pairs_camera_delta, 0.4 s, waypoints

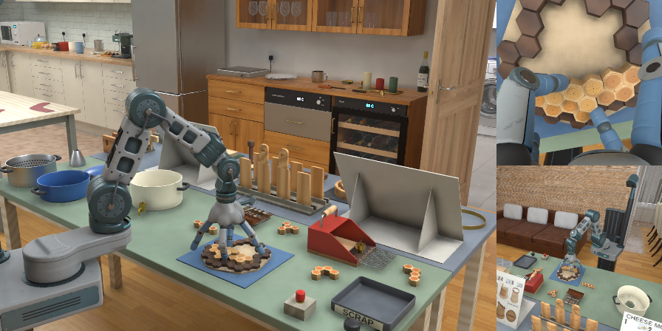R -65 253 1574, 0 95 30, -15 30 -94, 47, tips 0 -32 157, 105 0 153, 0 34 157, -103 0 153. Base. Camera 765, 0 -95 -31

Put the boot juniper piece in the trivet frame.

position x=+0 y=+2 z=+1 grip=+3 thumb thumb_x=+0 thumb_y=-2 thumb_z=+0 index index_x=+0 index_y=+0 index_z=+0 middle middle_x=+0 middle_y=+2 middle_z=+0 ring ring_x=+0 ring_y=+0 ring_z=+0
